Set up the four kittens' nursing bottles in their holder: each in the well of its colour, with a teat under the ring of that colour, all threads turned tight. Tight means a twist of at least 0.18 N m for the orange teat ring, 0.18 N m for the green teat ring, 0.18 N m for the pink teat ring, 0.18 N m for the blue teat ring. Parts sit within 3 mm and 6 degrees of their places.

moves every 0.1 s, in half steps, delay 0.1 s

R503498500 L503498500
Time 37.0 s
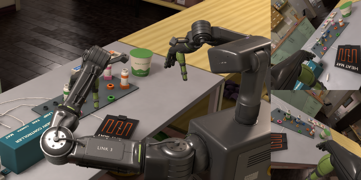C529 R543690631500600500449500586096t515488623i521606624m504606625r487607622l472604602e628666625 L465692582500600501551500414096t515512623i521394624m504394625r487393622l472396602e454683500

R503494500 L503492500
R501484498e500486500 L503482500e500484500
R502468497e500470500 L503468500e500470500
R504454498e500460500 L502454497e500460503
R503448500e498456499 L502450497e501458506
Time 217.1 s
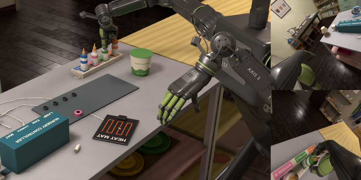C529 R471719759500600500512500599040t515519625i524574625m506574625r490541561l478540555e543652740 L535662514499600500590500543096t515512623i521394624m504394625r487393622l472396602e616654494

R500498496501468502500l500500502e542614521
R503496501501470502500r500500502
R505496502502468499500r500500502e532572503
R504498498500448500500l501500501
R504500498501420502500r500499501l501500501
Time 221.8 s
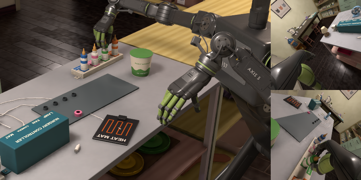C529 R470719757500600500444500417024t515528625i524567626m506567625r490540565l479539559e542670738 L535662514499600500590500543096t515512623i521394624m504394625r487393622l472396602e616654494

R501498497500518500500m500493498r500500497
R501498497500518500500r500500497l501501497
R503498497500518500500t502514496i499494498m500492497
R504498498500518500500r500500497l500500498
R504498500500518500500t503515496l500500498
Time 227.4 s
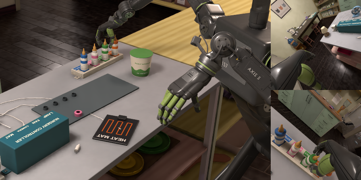C529 R471720758501600499410501543039t515520625i524574625m506574626r490540566l479539560e556628740 L535662514499600500590500543096t515512623i521394624m504394625r487393622l472396602e616654494

R503496503501452502500
R504500500500448500500
R503500497502446499500
R502498495502444499500
R503496497500438500500
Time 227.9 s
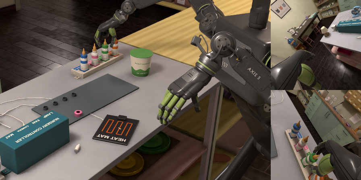C529 R471720758501600500400501498039t515520625i524574625m506574626r490540566l479539560e563644747 L535662514499600500590500543096t515512623i521394624m504394625r487393622l472396602e616654494

R501496497500428500500
R501496497501420502500
R501496497502422504500
R504496498501430502500
R504496498502434499500
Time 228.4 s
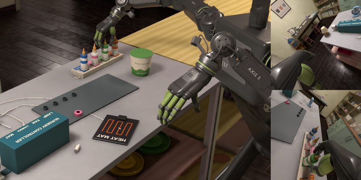C529 R470719758500600500427500431039t515520625i524574625m506574626r490540566l479539560e551656744 L535662514499600500590500543096t515512623i521394624m504394625r487393622l472396602e616654494

R504498498502450499500
R505498498502476499500
hold
R507496501500500500500
R504498500
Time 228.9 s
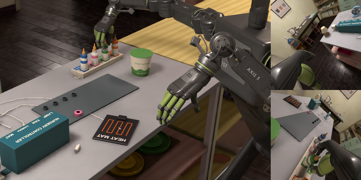C529 R471719758500600500445500416039t515520625i524574625m506574626r490540566l479539560e542660739 L535662514500600500590500543096t515512623i521394624m504394625r487393622l472396602e616654494

hold
hold
R498496496t500506500i500496500m501495500
R495496493
Rt500506500i500496500m500494500
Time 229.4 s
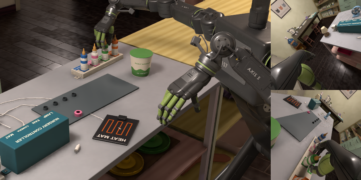C529 R470719757500600500445500417032t515524625i524571625m507571626r490540566l479539560e541661739 L535662514499600500590500543096t515512623i521394624m504394625r487393622l472396602e616654494

Rt500505500i500496500m500494500
Rt500505500i500496500m500494500
Rt500500499i500496500m500499499
Rt500500499i500495500m500500499
R504498498500504500500t500507499i500499500m500496499
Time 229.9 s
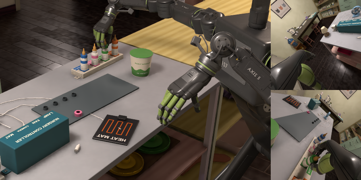C529 R470719757500600500445500417027t515525625i524566625m506567625r490540566l479539560e541661739 L535662514499600500590500543096t515512623i521394624m504394625r487393622l472396602e616654494

R502498499500526500500t501515497i499497499m500493498r500500498l500500498
R504496500500550500500t501514497i499498499r500500497
R507496501500562500500t501514497i499496499m499493498l501500497
R507498501500574500500t501514496i499494498m499492497r500500497
R505498502500584500500t502516496i499493498m499491497r500500497l501500498
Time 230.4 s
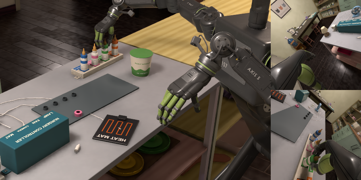C529 R470720757501600500414501450024t515528625i524567625m506566626r490540563l479540557e557652746 L535662514499600500590500543096t515512623i521394624m504394625r487393622l472396602e616654494

R503496501500578500500t502517495i499492498m500490496l500500498
R502496499500570500500t502518495r500500497l500500498
R500496500501564502500l500500498
R499496498499556503500r500501497l500501498
R501496497498552501500
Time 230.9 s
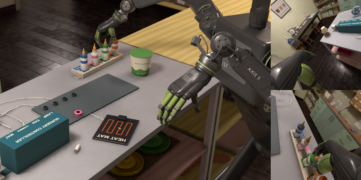C529 R470720758500600501401500511023t515528625i524566625m506566625r490540559l479540554e562638746 L535662514499600500590500543096t515512623i521394624m504394625r487393622l472396602e616654494

R501494497498550501500r500501498l500501498
R501496497500550500500
R501498497500550500500r499501498
R501498497498550501500
R502498499498550501500r499501499l500501499
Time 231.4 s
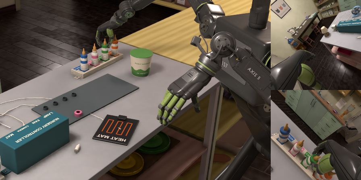C529 R470720757500600500416500554023t515528625i524566625m506566625r490542556l478541552e553627738 L535662513499600500590500543096t515512623i521394624m504394625r487393622l472396602e616654494

R503496503500546500500
R503496503500542500500
R502498499498538501500
R504498498500538500500
R504498498500538500500
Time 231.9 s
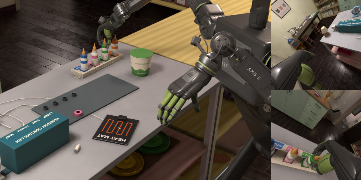C529 R470720758500600500440500580023t514528625i524566625m506566625r490542556l478542551e550630738 L535662514499600500590500543096t515512623i521394624m504394625r487393622l472396602e616654494

R502498499500536500500
R503498501500536500500t505518495m499489496r500501500
R504498500500536500500
R504498498500538500500
R504498498500536500500t508518495m500489496
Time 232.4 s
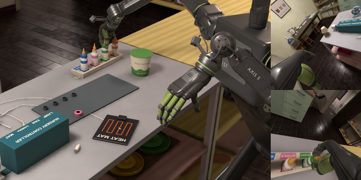C529 R470720758500600500471500596023t512528624i524565625m506566625r490543556l478542551e546636738 L535662514499600500590500543096t515512623i521394624m504394625r487393622l472396602e616654494

R504498498500528500500
R504496498500500500500
Rt511518495
hold
hold
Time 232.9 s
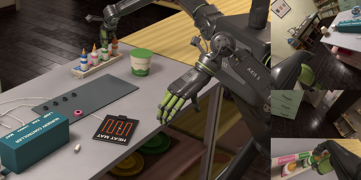C529 R470720758500600500480500598023t512528624i524565625m507567625r490543556l478542551e545638738 L535662514499600500590500543096t515512623i521394624m504394625r487393622l472396602e616654494

hold
Rt510518495
Rt505509498i499497499m499495498
R503494501t500499500i500501500m500501500
Rt500498500i500502500m500502500
R504490498t501496500i500504500m500504500
R503476497t502490500i500511500m500510500r500499502l500499502
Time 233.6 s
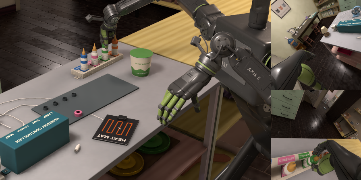C529 R470719758500600500480500598030t512524624i524569625m507570626r490543556l478542551e545638738 L535662514499600500590500543096t515512623i521394624m504394625r487393622l472396602e616654494

R504458494500498500500t503491500m500508500r500497504l500499503
R502432490500486500500t502494500i499506500m500504500r500498506l501498506
R503416481500474500500t502499500r500499504l500499504
R499424452500468500500l500500503e524446489
R492448423500468500500i500499500r500500502l500500502e510464487
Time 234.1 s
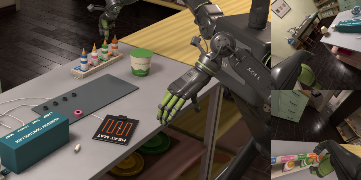C529 R469703752500600500465500594044t514517624i523577625m507576626r490540562l478540556e550626737 L535662514499600500590500543096t515512623i521394624m504394625r487393622l472396602e616654494

R486482404500468500500e496486491
R485512397500468500500r500500502e484504494
R486524395500470500500r500500502l501500501e475512493
R486526395500470500500r500500502e470518491
R487526396498468501500r500500502e467518489
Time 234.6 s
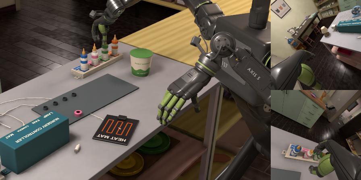C529 R464706722500600501437500577043t515517624i524576625m507576626r490540565l479540559e546626734 L534662514500600500590500543096t515512623i521394624m504394625r487393622l472396602e616654494

R487526396498468501500l500499501e462516484
R487524396500468500500e458508475
R487526396500468500500e453500462
R486524395498468501500e451492454
R486524395498470501500
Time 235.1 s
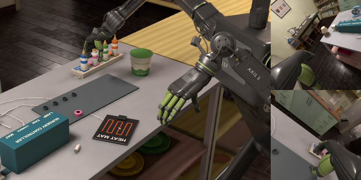C529 R460713694501600501417500555043t515517624i524576625m507576626r490540566l478539560e534627725 L535662513499600500590500543096t515512623i521394624m504394625r487393622l472396602e616654494

R486526395498470501500
R485526397498468501500
R485524397498468501500
R487524396499468503500
R487526396501468502500
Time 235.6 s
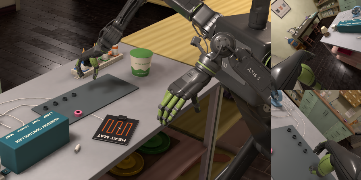C529 R456721665500600500404500528043t515517624i524576625m507576626r490540566l478539560e520626708 L535662513499600500590500543096t515512623i521394624m504394625r487393622l472396602e616654494

R485526397500468500500
R485524397498470501500
R486524399498470501500
R489524411498468501500e473530449
R492524427498470501500e478536466
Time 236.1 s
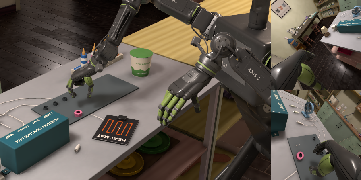C529 R452729638501600500400501499043t515517624i524576625m507576626r490540566l478539560e511631690 L535662513499600501590500543096t515512623i521394624m504394625r487393622l472396602e616654494

R494522452499476503500
R496516476501484502500
R498508490500492500500
Re499500492
R503498501498500501500
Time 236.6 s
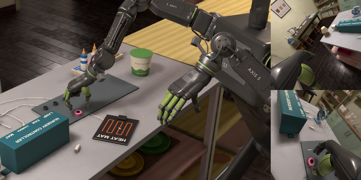C529 R451733633500600501401500488043t515517624i524576625m507576626r490540566l478539560e508635686 L535662513499600501590500543096t515512623i521394624m504394625r487393622l472396602e616654494

hold
hold
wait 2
R500498504
R501498506
hold
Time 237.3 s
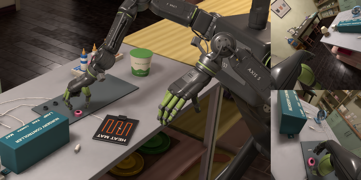C529 R451733633500600500401500489043t515517624i524576625m507576626r490540566l478539560e509635686 L535662513499600501590500543096t515512623i521394624m504394625r487393622l472396602e616654494

hold
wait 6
R503502501 L503502501
R503514501e500514496 L503514501e498516501
R501528502e500530496 L503528501e496532502
R502534504e499538498 L503534501e496538500
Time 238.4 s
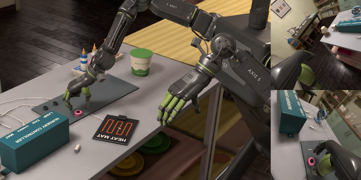C529 R451735633500600500401500489043t515517624i524576625m507576626r490540566l478539560e509638686 L535665513499600501590500543096t515512623i521394624m504394625r487393622l472396602e616657494

R501526502e499532498 L501526502e496532502
R503514501e499518498 L501514502
hold
hold
hold
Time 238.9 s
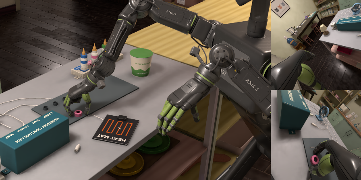C529 R451740634500600500401500489043t515517624i524576625m507576626r490540566l478539560e509642686 L535670513499600501590500543096t515512623i521394624m504394625r487393622l472396602e616661494

hold
R500500504t500502500i500499500m500499500
R499502507t501505499i500498500m500497499r500500499
R499502507t500501500i500501500m500499500r501500500
Ri500499500r501500500
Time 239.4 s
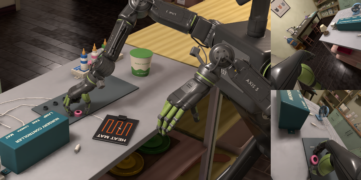C529 R451741634500600500401500489039t515520624i524575625m507574625r490540566l478539560e509643686 L535670513499600501590500543096t515512623i521394624m504394625r487393622l472396602e616661494

Rr500500501
Ri500499500r499500500
Rt500504500i500496500m500494500
R503498501500496500500i500496500
R503498501500494500500t500505500i500496500m500494500
Rt500505500i500496500m500494500
Ri500496500m500494500
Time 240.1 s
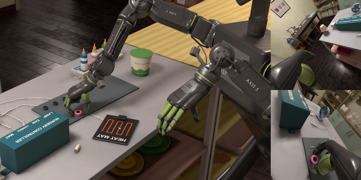C529 R451741634500600500401500486031t515523624i524570625m507569626r490540566l478539560e509643687 L535670513499600501590500543096t515512623i521394624m504394625r487393622l472396602e616661494

Rt500505500i500496500m500494500
Rt499500500i500496500m500499499
Ri500496500
Rt500500499i500498500
Rt501510498m499494498
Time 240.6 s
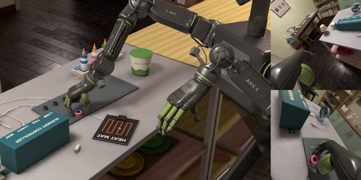C529 R451741634500600500401500486027t515523625i524565626m507566625r490540566l478539560e509643687 L535670513499600501590500543096t515512623i521394624m504394625r487393622l472396602e616661494

Rt502517497i499496499m499492498r500500497l501500497
hold
R502496504t501514497i499495498r500500497
R501482508500502500500i499494498m500492497r500500497l501501497
R502466519500504500500i499493498m500491497
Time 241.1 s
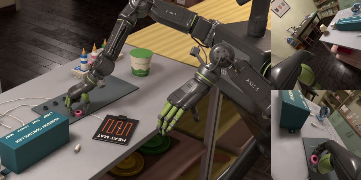C529 R451740635500600500401500486024t516526625i523566625m506565626r490540563l479539557e509642688 L535670513499600501590500543096t515512623i521394624m504394625r487393622l472396602e616661494

R504454544500494500500t500514496r500500497
R507452571500482500500r500501497l500500498
R507454591500476500500t500515496l500500498
R510458601500476500500r500501497l500500498
R510462603500476500500t501516496l500501498
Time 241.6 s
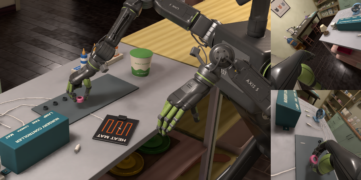C529 R452728654500600500404500472024t515526625i523565625m506565626r490541558l479540553e519635707 L535670513499600501590500543096t515512623i521394624m504394625r487393622l472396602e616661494

R510462603500476500500r500501498
R509462603502476499500t501518495i499492498m500490496
R509462603503476501500r500501499l500501499 L503498501
R510462603502474499500r500501499
R512464602502474499500
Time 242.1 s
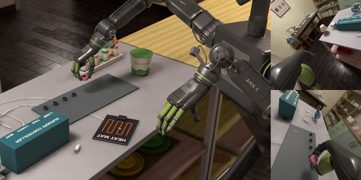C529 R454718682500600500412500452024t515526624i523565625m507565626r490542556l478542551e536644732 L535670514499600501590500543096t515512623i521394624m504394625r487393622l472396602e616661494

R512462602502474499500
R511462604503474501500
R510462603503474501500
R512462602502474499500
R513462604504474498500
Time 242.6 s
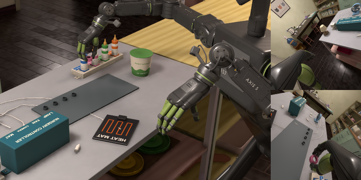C529 R456708709500600499426499433024t515526624i523565625m507565626r490542556l478542551e545668741 L535670514499600500590500543096t515512623i521394624m504394625r487393622l472396602e616661494

R514462605504474498500
R515460607504476498500
R514464601503478501500
R508480577501478502500
R505498557501480502500
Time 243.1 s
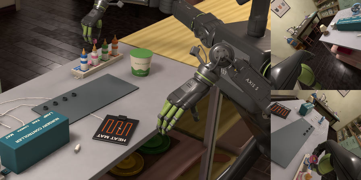C529 R459701736500600499443500418024t515526624i523565625m507565626r490542556l478542551e540653737 L535670514499600500590500543096t515512623i521394624m504394625r487393622l472396602e616661494

R503508540503482501500
R502516525503486501500
R502522510500490500500
R505514502500494500500
hold
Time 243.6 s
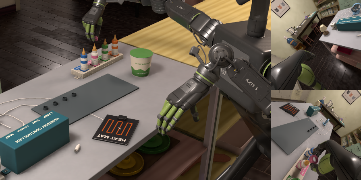C529 R458705743500600500452500412024t515526624i523565625m507565626r490542556l478542551e532653731 L535670514500600500590500543096t515512623i521394624m504394625r487393622l472396602e616661494

hold
hold
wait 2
R504498498
R505496498
R505496498
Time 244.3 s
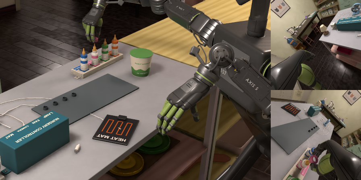C529 R459705743500600500453500412024t515526624i523565625m507565626r490542556l478542551e532653731 L535670514499600500590500543096t515512623i521394624m504394625r487393622l472396602e616661494

hold
hold
R503514501
R503532503
R503536503
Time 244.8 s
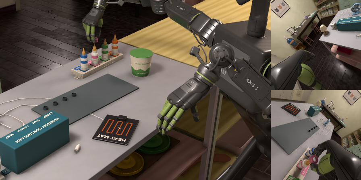C529 R459709743500600500453500412024t515526624i523565625m507565626r490542556l478542551e532654732 L535670514499600500590500543096t515512623i521394624m504394625r487393622l472396602e616661494

R502530499
R502524499
R504520498
R504518498t500517495m499489495r499501500
R504516498
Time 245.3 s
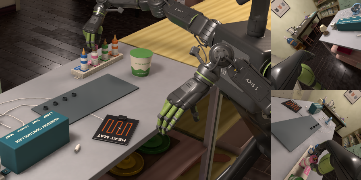C529 R459716743500600500453500412024t515526624i523565625m507565626r490542556l478542551e531657731 L535670514499600500590500543096t515512623i521394624m504394625r487393622l472396602e616661494

R504512498
R504508498
hold
R502498499
hold
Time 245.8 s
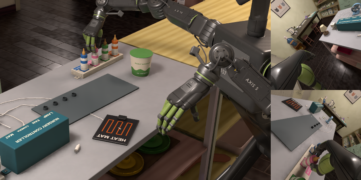C529 R459719743500600500453500412024t515525624i523565625m506564625r490543556l478542551e531658731 L535670514499600500590500543096t515512623i521394624m504394625r487393622l472396602e616661494

R504498498
hold
hold
R504498500500518500500e532502527
R505498502499536498500
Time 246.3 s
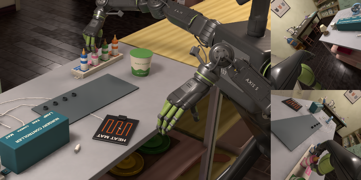C529 R459719743500600500448500414024t515525624i523565625m506564625r490543556l478542551e534658733 L534670513500600500590500543096t515512623i521394624m504394625r487393622l472396602e616662494

R507498501500542500500
R504500500500542500500
R501502497500542500500e550576528
R502500499500544500500
R503500503502552499500
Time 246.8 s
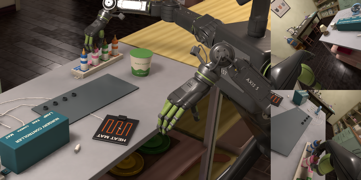C529 R459719743500600499419500441024t514525624i523565625m506564625r490543556l478542551e549673743 L535670514499600500590500543096t515512623i521394624m504394625r487393622l472396602e616662494

R503502503501570497500
R505500502499586498500
R505500502500590500500e530536504
R505502502500590500500e511538495
R503502503499592498500
